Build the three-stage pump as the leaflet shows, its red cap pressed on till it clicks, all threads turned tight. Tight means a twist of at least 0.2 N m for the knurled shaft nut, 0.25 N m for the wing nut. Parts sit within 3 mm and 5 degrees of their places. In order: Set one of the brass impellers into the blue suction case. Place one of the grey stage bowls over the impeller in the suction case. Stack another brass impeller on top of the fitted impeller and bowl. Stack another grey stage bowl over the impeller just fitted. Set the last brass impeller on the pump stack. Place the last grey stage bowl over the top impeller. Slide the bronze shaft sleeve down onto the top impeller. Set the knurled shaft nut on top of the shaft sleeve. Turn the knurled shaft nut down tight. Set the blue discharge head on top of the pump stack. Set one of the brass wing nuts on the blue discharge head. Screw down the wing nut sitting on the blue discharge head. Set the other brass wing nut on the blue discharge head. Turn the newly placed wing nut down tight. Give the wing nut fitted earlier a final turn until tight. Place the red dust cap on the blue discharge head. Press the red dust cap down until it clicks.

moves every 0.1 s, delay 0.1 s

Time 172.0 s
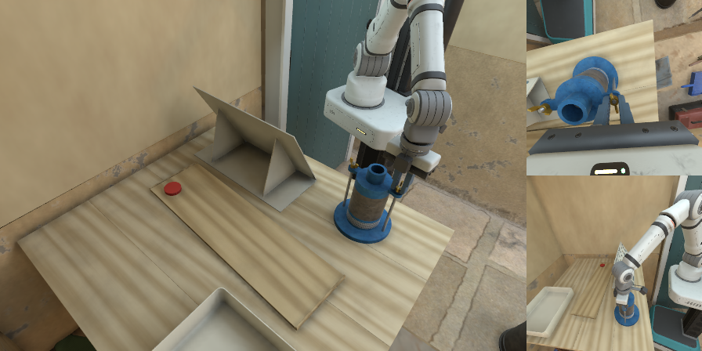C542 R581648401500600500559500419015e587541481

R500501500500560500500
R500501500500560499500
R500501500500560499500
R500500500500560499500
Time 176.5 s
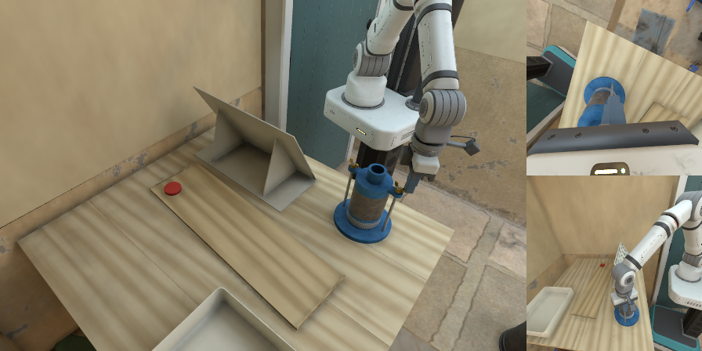C542 R584646397500600500481500402000e589542480

R474500504499482500500
R479500517500482500500
R489500525500482500500
R503500527500482501500
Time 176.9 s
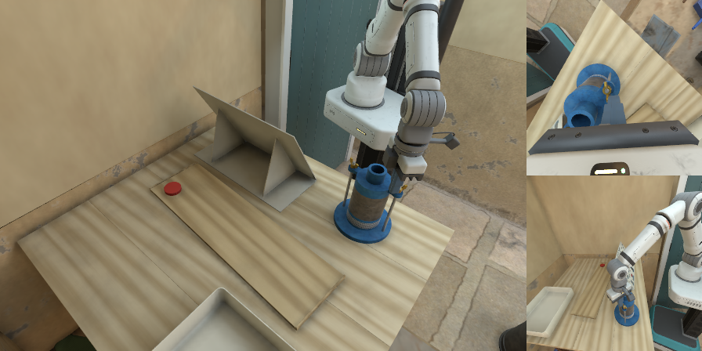C542 R576647400500600500506500400000e585542480

R515500523500482501500
R524500512500481500500
R528500499501482500500
R523500487501482500500
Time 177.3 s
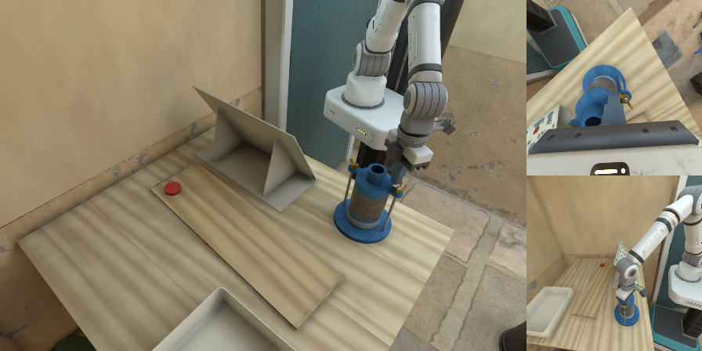C542 R581647407500600500531500405000e587538486

R515500477500482500500
R501500473499481499500
R489500475500482500500
R477499485500482500500
